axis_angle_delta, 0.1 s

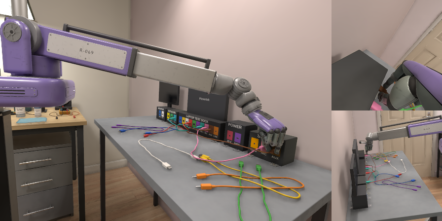R 792 -359 55, 14 -1 -99, 22 -97 4, 0, tips 17 35 123, 16 61 122, 7 32 70, -7 29 65, -17 31 57. Base. Camera 262 -756 248, 35 93 -14, 94 -34 5

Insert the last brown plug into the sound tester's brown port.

position: 0.1 0.0 0.2; rotation: -0.23 -0.96 -0.18 0.1; thumb: 0.1 0.0 -0.1; index: 0.0 0.0 0.0; middle: 0.0 0.0 0.0; ring: -0.1 0.0 0.0; little: 0.0 0.0 0.1
base: 0.0 0.0 0.0
